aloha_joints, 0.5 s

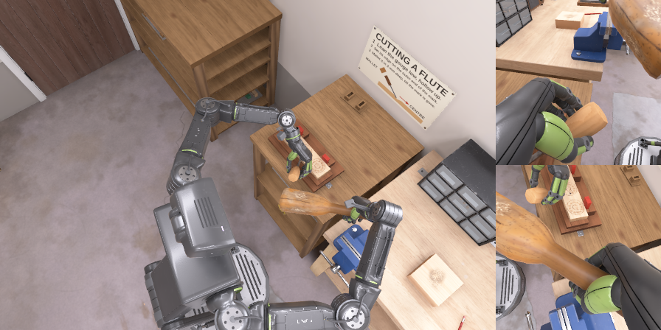R joints 88 22 -71 72 98 -91 -3, 510 -63 1086, -39 -15 -91, 46 82 -34, 0, tips 15 49 120, 21 54 124, 5 40 118, -11 43 119, -28 48 109. L joints 65 59 -72 90 123 -63 -20, 451 197 978, -43 -39 -81, -67 74 1, 32, tips 15 -22 124, 21 -70 125, 4 -69 125, -12 -64 122, -27 -66 109. Torso joints 463. Base. Camera 95 -264 2278, 14 39 -91, 93 -38 -2
[1.142, 1.031, -1.258, 1.564, 2.144, -1.098, -0.341, 0.34, 0.015, -0.022, 0.124, 0.021, -0.070, 0.125, 0.004, -0.069, 0.125, -0.012, -0.064, 0.122, -0.027, -0.066, 0.109, 1.531, 0.391, -1.240, 1.249, 1.708, -1.589, -0.054, 0.00, 0.015, 0.049, 0.120, 0.021, 0.054, 0.124, 0.005, 0.040, 0.118, -0.011, 0.043, 0.119, -0.028, 0.048, 0.109, 0.463, 0.000, 0.000, 0.000]

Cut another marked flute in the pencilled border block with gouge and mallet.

[1.142, 1.031, -1.257, 1.565, 2.145, -1.098, -0.339, 0.18, 0.018, -0.060, 0.110, 0.020, -0.048, 0.118, 0.005, -0.060, 0.122, -0.012, -0.060, 0.121, -0.027, -0.066, 0.109, 1.632, 0.247, -1.380, 1.086, 1.458, -1.471, -0.154, 0.00, 0.021, 0.079, 0.102, 0.019, 0.022, 0.104, 0.005, 0.040, 0.118, -0.011, 0.043, 0.119, -0.027, 0.049, 0.109, 0.463, 0.000, 0.000, 0.000]
